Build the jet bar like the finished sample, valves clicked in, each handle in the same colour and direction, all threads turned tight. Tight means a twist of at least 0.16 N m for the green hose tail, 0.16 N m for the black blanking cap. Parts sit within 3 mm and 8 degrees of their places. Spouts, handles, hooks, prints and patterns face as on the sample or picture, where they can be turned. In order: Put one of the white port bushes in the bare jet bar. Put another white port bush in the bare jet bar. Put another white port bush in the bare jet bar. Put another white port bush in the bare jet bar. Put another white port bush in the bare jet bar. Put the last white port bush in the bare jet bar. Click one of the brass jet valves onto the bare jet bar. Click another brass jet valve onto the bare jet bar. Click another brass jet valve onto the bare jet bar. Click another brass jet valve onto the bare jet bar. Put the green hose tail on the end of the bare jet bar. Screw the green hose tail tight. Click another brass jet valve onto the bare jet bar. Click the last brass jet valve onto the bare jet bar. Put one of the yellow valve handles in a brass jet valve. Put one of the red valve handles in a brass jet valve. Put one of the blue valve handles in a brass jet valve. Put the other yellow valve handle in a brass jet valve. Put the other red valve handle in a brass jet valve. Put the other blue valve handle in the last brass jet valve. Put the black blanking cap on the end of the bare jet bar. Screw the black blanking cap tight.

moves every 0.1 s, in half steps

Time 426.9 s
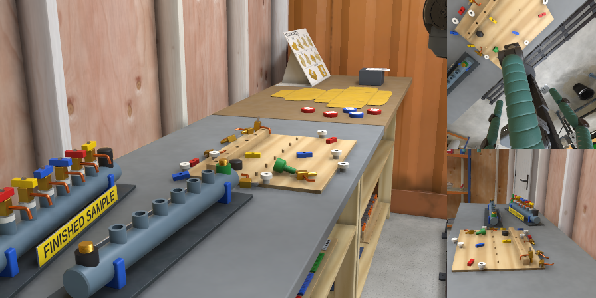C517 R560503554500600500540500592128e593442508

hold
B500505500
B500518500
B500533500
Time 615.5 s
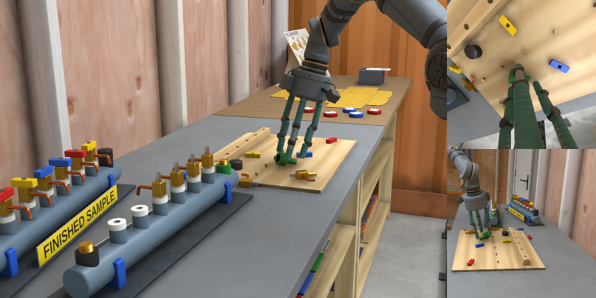C517 R538593559472596491524516596053e576494517

R508484506484524517500
R508492504483526518500
R505494503480526517500
R506496505478526517500
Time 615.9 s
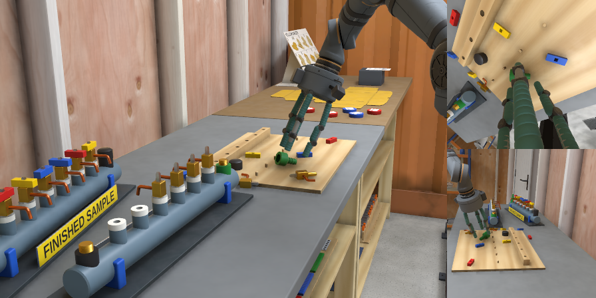C517 R539591560458589485540533586058e584496521

R508498504478526517500
R508500504478524517500
R508500504476524516500
R508502504476522516500
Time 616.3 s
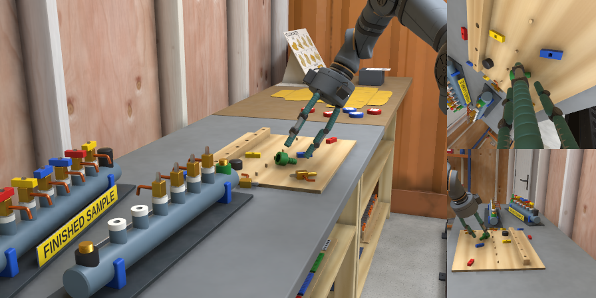C517 R541591560444580478549553569058e591502525

R506504505476522516500
R508502504473522515500
R508502504473520515500
R508504504473520515500
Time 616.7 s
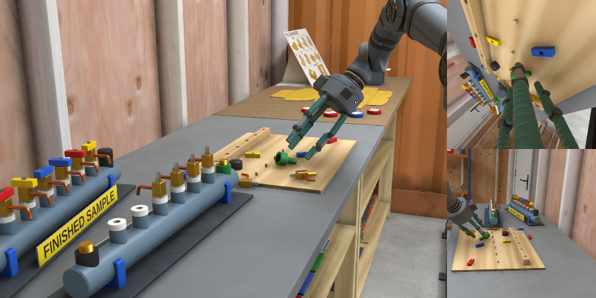C517 R542591561432568473552570549058e597511530

R506506505471518513500
R506504505471518513500
R507504502473516513500
R505504503478512509500
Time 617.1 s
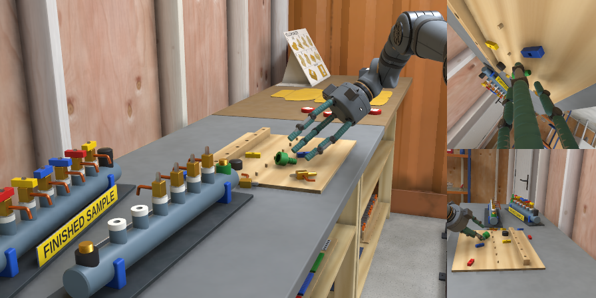C517 R544592562423555469549583525058e603522533

R503504501485508507500
R500502500493504504500
hold
hold
R500500500500500500500
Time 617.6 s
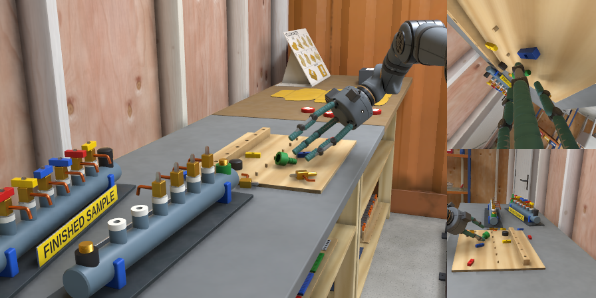C517 R544592562421552468548585520058e605527533

hold
hold
R484494490499504503500
R467490481497508505500
R457498478497506503500
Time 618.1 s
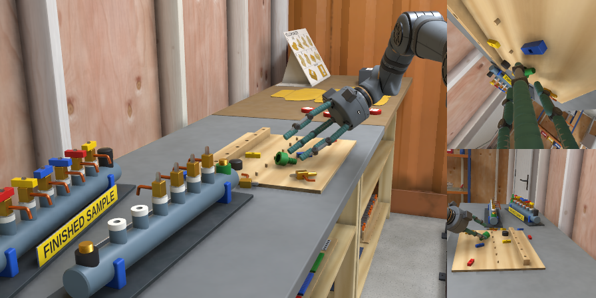C517 R539591560418550471547587517058e603523533

R461510481498504501500
R467516487
R474514491
R486508496
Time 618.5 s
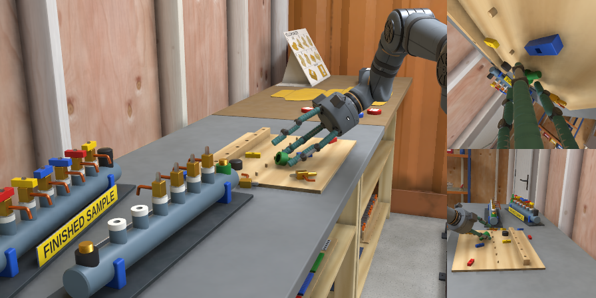C517 R533594557418549471547587516058e598521532

R496502499
R500500500
R499500498500500500460
R499500498500500500460
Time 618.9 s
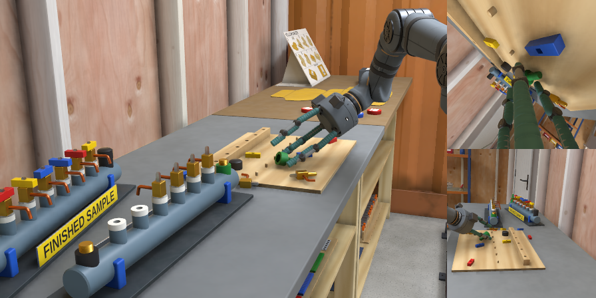C517 R532594557418549471547587516055e598521532

R500500500500500500460
R501500502500500500460
R500500500500500500460
R500500500500500500460
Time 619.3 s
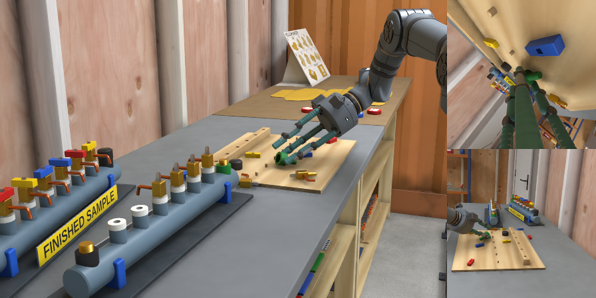C517 R532594557418549471547587516040e598521532

hold
hold
hold
hold
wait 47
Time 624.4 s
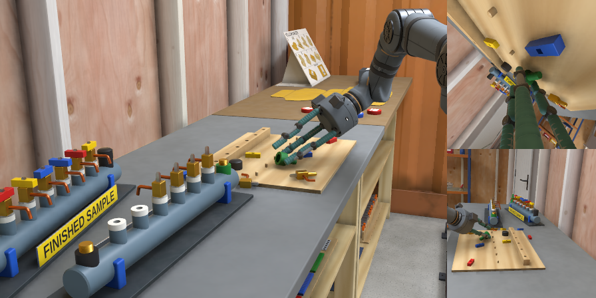C517 R532594557418549471547587516039e598521532

R499480498496502499500
R496460495490506495500
R492464488482512491500
R488478483474518489500
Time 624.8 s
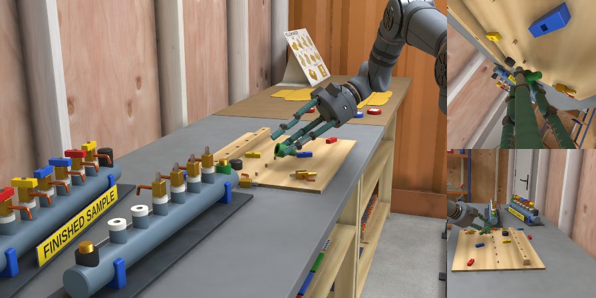C517 R531588555418551472552586503039e597514531

R488486483471520488500
R488488481471518488500
R487490479471518488500
R488490481471520488500
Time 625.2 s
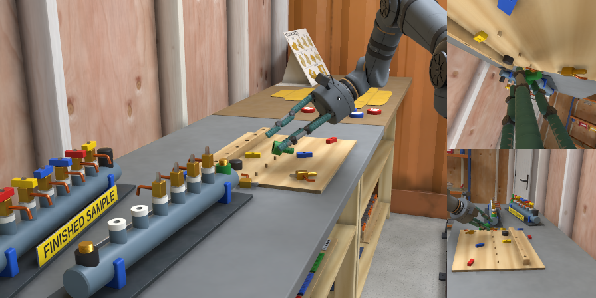C517 R528585551419552473558578476039e594508528

R488490481471520488500
R488492481471520488500
R486492481471520488500
R486490481472520490500
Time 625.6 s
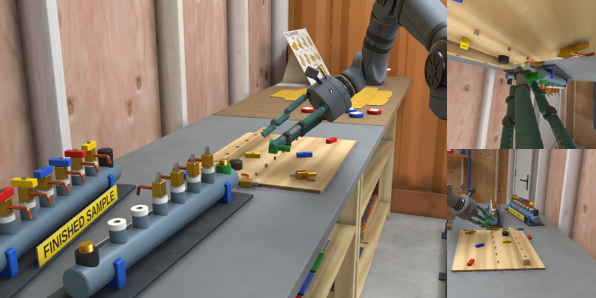C517 R526583547420554474559565451039e591502525

R487490479474520489500
R488490481474520489500
R487492479471520488500
R485492479471520488500
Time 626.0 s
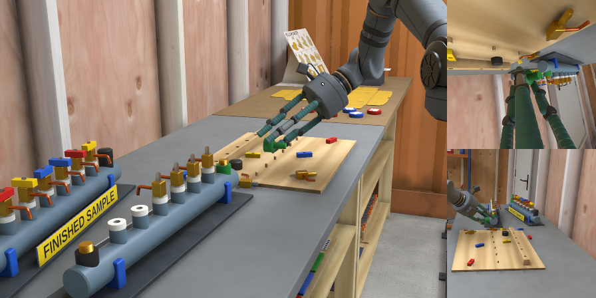C517 R523581542420555476554547430039e588497522

R486490481472520490500
R488490481472522490500
R488492481474522489500
R487492479474520489500
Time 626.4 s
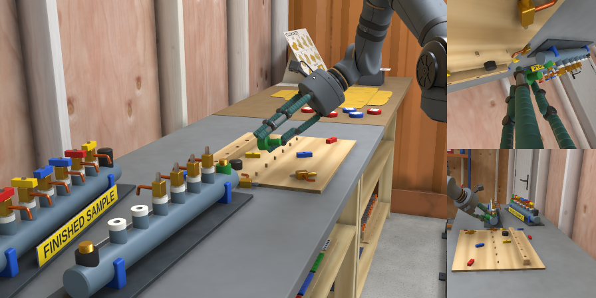C517 R520579538421557477544526414039e585492518

R487492479472522490500
R488490481472522490500
R488492481474522489500
R486492481474522489500
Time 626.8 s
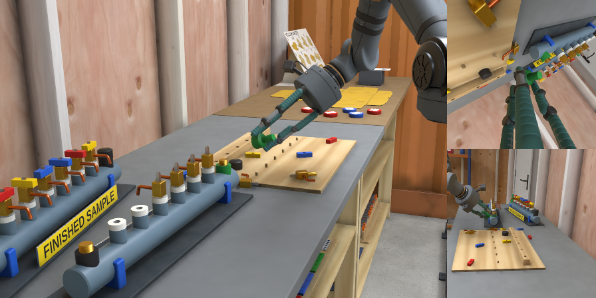C517 R517577533422559479529504404039e582488514

R485492479472522490500
R487492479472522490500
R487492479472522492500
R488492481474522491500
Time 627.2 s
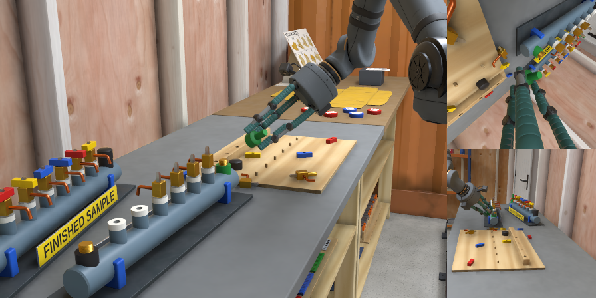C517 R514576529423560480511482402039e579485510

R486492481474522489500
R485494479474522489500
R487496479474524491500
R487496479472524492500
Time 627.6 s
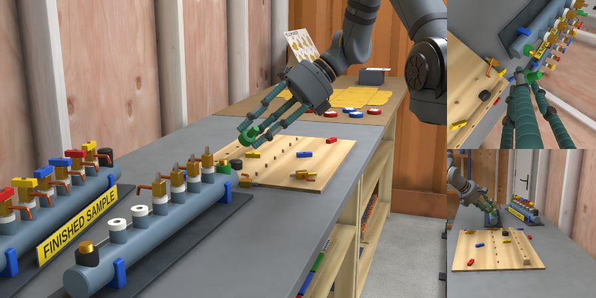C517 R511575524424562481492462408039e576481506

R488496481472524492500
R486496481474524491500
R488498481474524491500
R488498481474524491500
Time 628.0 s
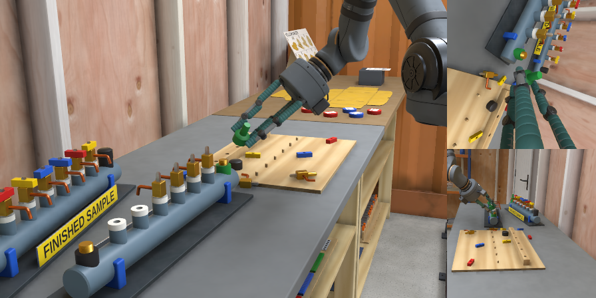C517 R508574520424563483473445421039e574479502

R487500479474522491500
R488502481472524492500
R488504481472524492500
R488504481474524491500
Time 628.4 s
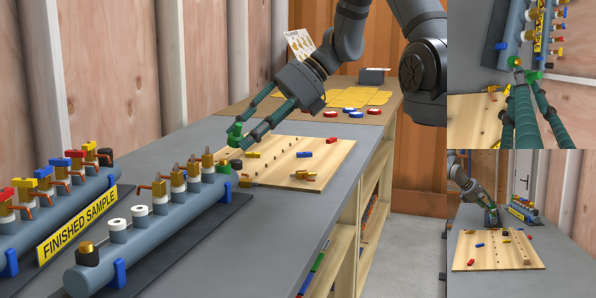C517 R505574516425565483456433440039e571477498

R485506479475524493500
R485508479475526493500
R488510481474526491500
R488510481474524491500
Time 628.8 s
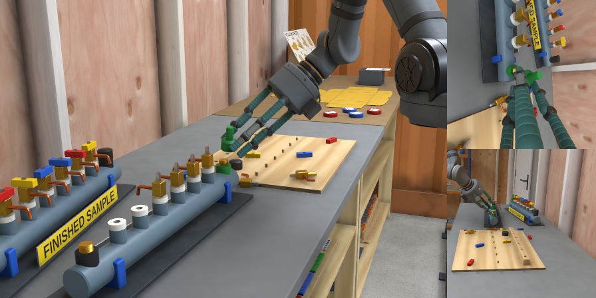C517 R502576511426566485442427464039e568476495

R488510481475524493500
R488510481477524493500
R491508486482520495500
R495504489489512497500
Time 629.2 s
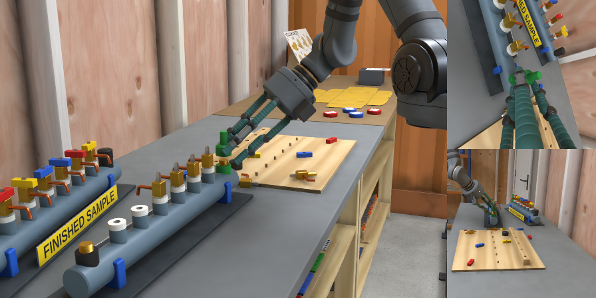C517 R500578508427567487435426486039e565476493

R498504494493506498500
hold
hold
hold
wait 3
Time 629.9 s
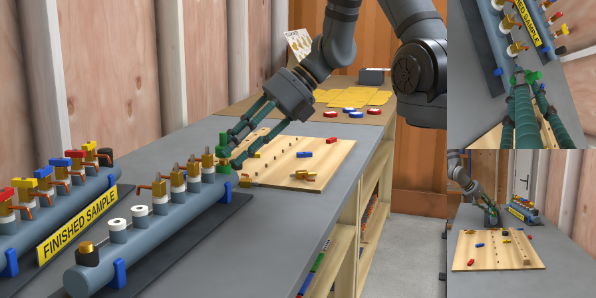C517 R500578507427567486434426489039e564476493

R498504501501500497500
R496508501501500496500
R496512499501500497500
R499514498
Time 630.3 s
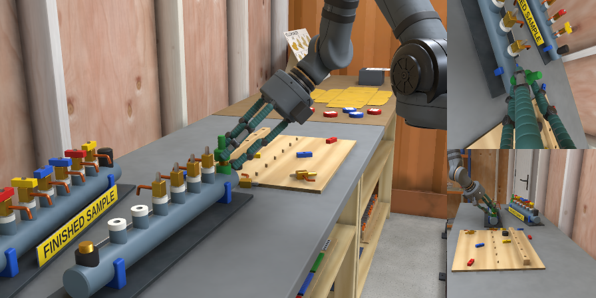C517 R499580507428568487433427488039e563477493

R502514499
R502516499
hold
R502516499
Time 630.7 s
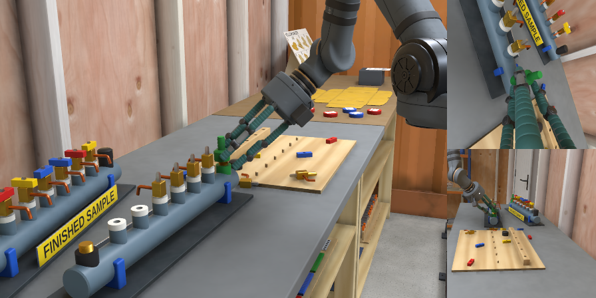C517 R499581507427567487434426488039e563478494

hold
hold
hold
hold
R502508499
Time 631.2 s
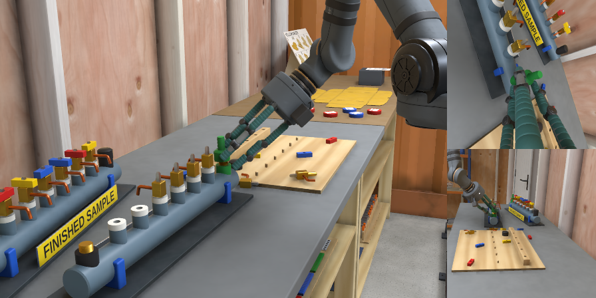C517 R499581507427567487434426488039e563478494

R502502499
hold
R500496500
hold
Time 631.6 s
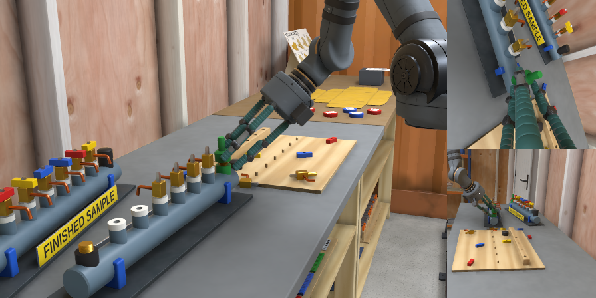C517 R499581507428569487432427488039e563477493

R503502501
R503502501
hold
hold
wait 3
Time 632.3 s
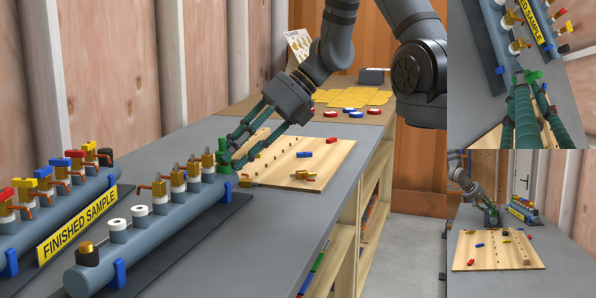C517 R500581508428569487432427488039e563477494

R500506500
R500510500
hold
R500506500
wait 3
R500504500
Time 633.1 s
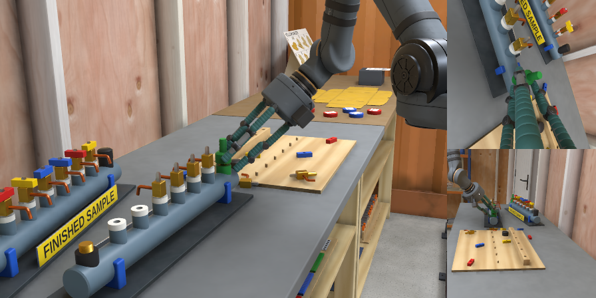C517 R500582507428568487433427488039e563478495

R500500500501500497512
hold
hold
hold
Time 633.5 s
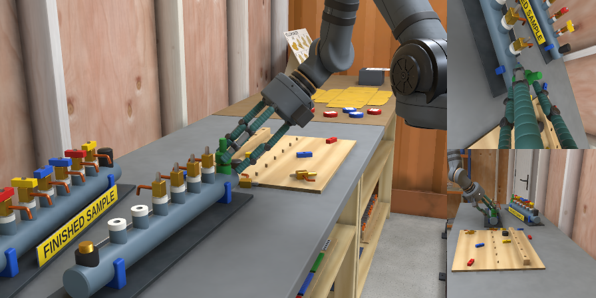C517 R500582507429569487432427488051e563478494

hold
hold
R516484503
R531468505503496497500
R529456506511490488500
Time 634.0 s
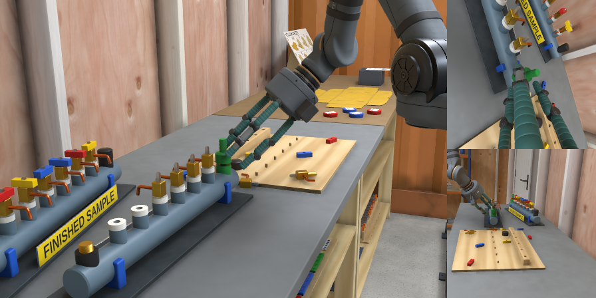C517 R503578508429570487432428486051e566475492

R518452503517484482500
R506450500519480479500
R503452501519480479500
R501454502519480479500
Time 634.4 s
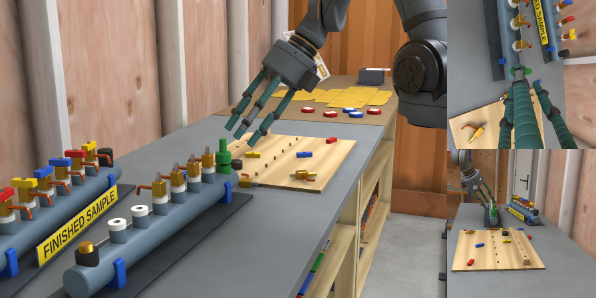C517 R506567508442581489425442468051e568467479

R498456501518478478500
R493458498516476478500
R491462499516476478500
R487466498514476477500
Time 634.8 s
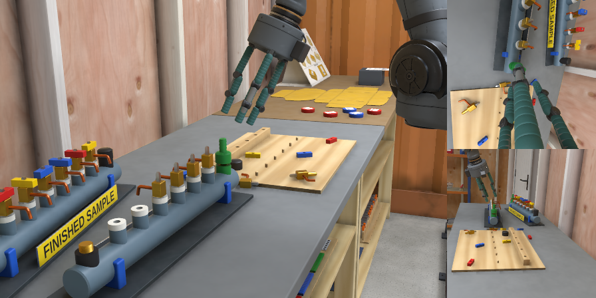C517 R505558508458590492424461448051e566465471

R478472496514476477500
R472484496514474477500
R471496494512474477500
R475512495509476476500
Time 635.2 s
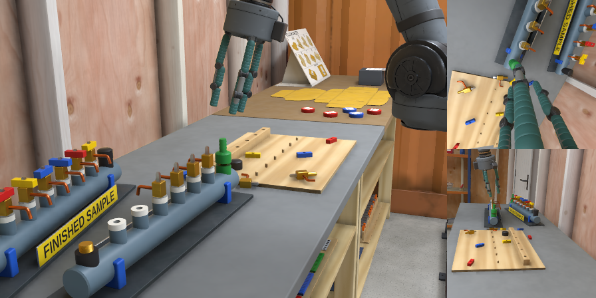C517 R500554508476597496431480431051e557467470

R482526497509474476500
R487538498507474477500
R491542499506476479500
R496534499505482484500
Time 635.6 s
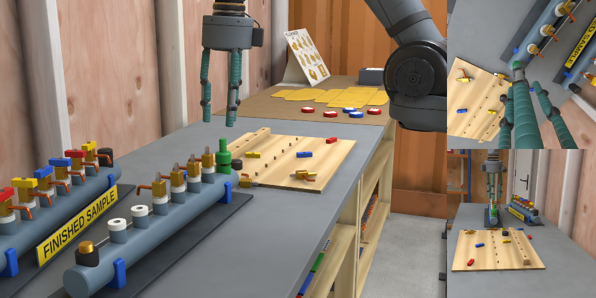C517 R497561507494600498443495418051e545473472

R497522499503488489500
R497512499503492495500
hold
R500500500500500500500
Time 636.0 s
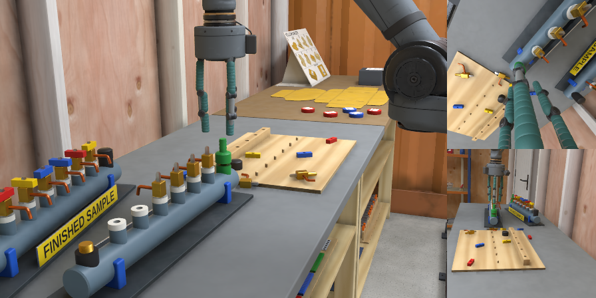C517 R496564507500600500448500414051e542475473

hold
hold
R502520499
R503542501
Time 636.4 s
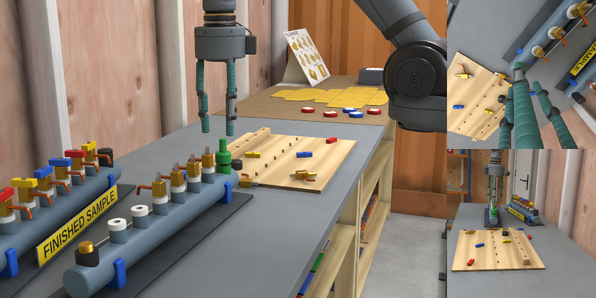C517 R496566507500600500448500415051e541475473

R502550499
R500546500
R500540500
R500532500
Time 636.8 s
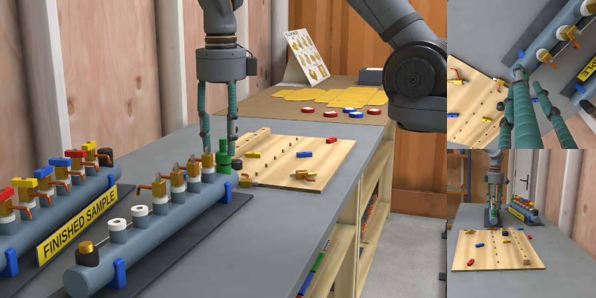C517 R496576507500600500448500415051e539478475

R500518500
R500506500
hold
R500498500500500500460
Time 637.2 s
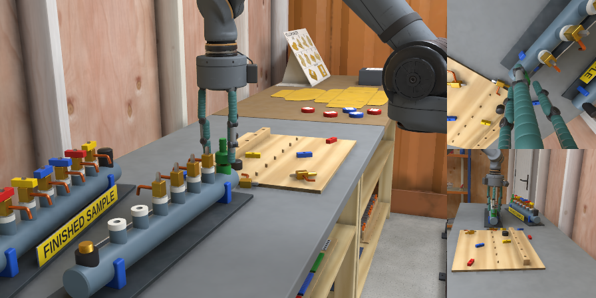C517 R497579507500600500448500415051e538478475

R500498500500500500460
R500500500500500500460
R500500500500500500460
R500500500500500500462
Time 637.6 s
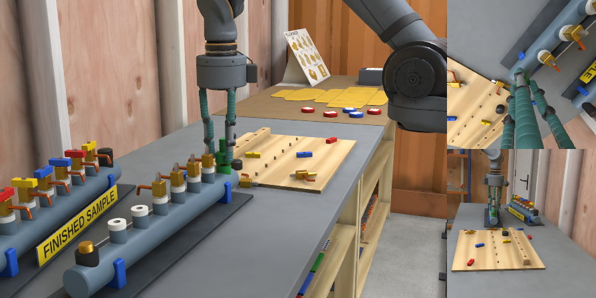C517 R496579507500600500448500415034e538478475

hold
hold
hold
hold
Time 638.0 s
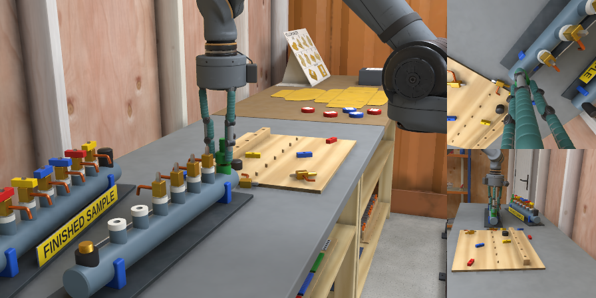C517 R496579507500600500448500415032e538478475

hold
R500502500
R500504500
hold
hold
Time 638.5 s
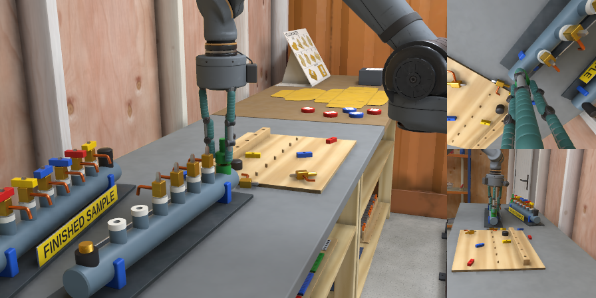C517 R496579507500600500448500415032e538478475

R500504500500512500505e504498505
R500504500500522500500
R500504500500516500500
hold
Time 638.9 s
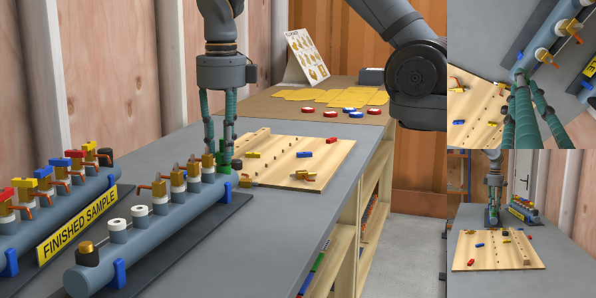C517 R496579507500600500439500420033e538478476

hold
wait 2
R500504500500500500510
R500504500500500500508
hold
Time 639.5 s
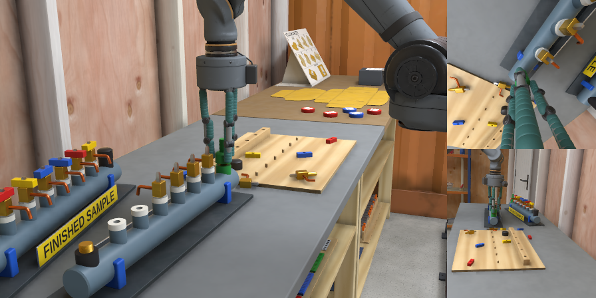C517 R496579507500600500439500421038e538478476

R500500500
R500500500500478500500
R500500500500436500500
R500500500502406499500
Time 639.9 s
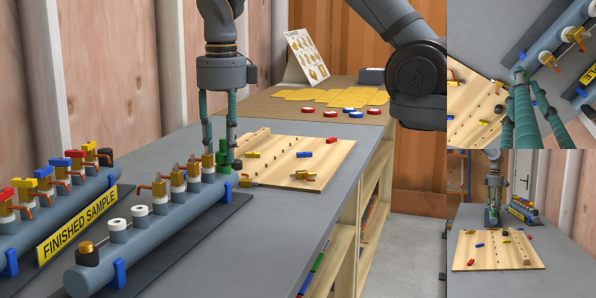C517 R496579507500600500459500409041e539478476

R500500500502398499500
R500500500500398500500
R501500502500398500500
R500500500500396500500
